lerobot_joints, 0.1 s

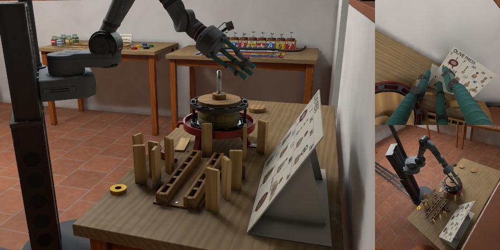R joints 19 8 21 125 53 -33 79, 632 -374 295, 54 -65 -54, 23 -51 83, 35. Torso joints 734. Base. Camera 12 -1556 556, 30 90 -32, 95 -33 -2
{"j1.pos": 18.8, "j2.pos": 7.9, "j3.pos": 20.8, "j4.pos": 125.1, "j5.pos": 53.3, "j6.pos": -32.7, "j7.pos": 78.8, "grip.pos": 28, "t1.pos": 733.8, "forward.pos": 0.0, "left.pos": 0.0, "turn_left.pos": 0.0}

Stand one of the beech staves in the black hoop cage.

{"j1.pos": 31.3, "j2.pos": 3.7, "j3.pos": 21.1, "j4.pos": 122.4, "j5.pos": 35.9, "j6.pos": -14.5, "j7.pos": 72.5, "grip.pos": 28, "t1.pos": 733.8, "forward.pos": -0.1, "left.pos": 0.1, "turn_left.pos": 0.0}
